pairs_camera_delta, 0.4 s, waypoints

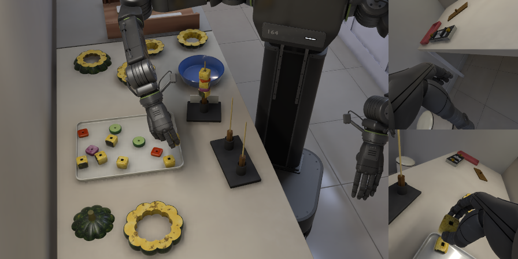R -59 24 1316, 28 64 71, 23 68 -70, 26, tips 12 20 104, 20 58 105, 5 59 105, -8 34 50, -18 34 45. L 436 137 1245, 0 72 70, 31 -66 68, 81, tips 13 10 103, 18 -89 104, 3 -90 105, -11 -90 102, -24 -88 86. Base. Camera 1850, 0 -72 -70

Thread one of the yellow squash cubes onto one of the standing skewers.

R: position x=+80 y=-80 z=-47 rotation rx=+0.1 ry=-15.5 rz=-15.4 grip=-15 thumb thumb_x=+1 thumb_y=+18 thumb_z=-5 index index_x=-1 index_y=-11 index_z=-3 middle middle_x=+0 middle_y=-9 middle_z=-3 ring ring_x=+0 ring_y=+1 ring_z=-1 little little_x=+0 little_y=+0 little_z=-1 | L: position x=+0 y=+0 z=+0 | base forward=+0 left=+0 turn_left=+0.0
